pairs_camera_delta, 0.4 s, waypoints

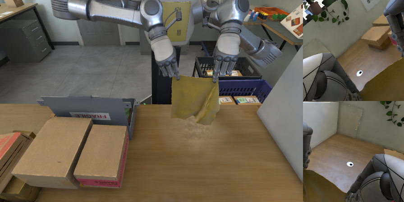R 93 -92 576, 39 67 63, 0 69 -73, 0, tips 17 44 135, 19 55 136, 7 48 68, -11 46 60. L 230 -83 559, -2 81 59, 23 -57 79, 0, tips 17 -42 135, 18 -57 136, 7 -48 71, -11 -45 63. Base. Camera 682, -1 -72 -69

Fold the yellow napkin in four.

R: position x=-1 y=+0 z=+0 thumb thumb_x=+3 thumb_y=+24 thumb_z=-9 index index_x=+3 index_y=-21 index_z=-10 middle middle_x=+0 middle_y=+0 middle_z=+0 ring ring_x=+0 ring_y=+0 ring_z=+0 | L: position x=+8 y=+0 z=+0 rotation rx=+0.0 ry=+0.1 rz=+0.0 grip=+1 thumb thumb_x=+1 thumb_y=-7 thumb_z=-2 index index_x=+1 index_y=+7 index_z=-2 middle middle_x=+0 middle_y=+0 middle_z=+4 ring ring_x=+0 ring_y=+1 ring_z=+3 | base forward=+0 left=+0 turn_left=+0.0
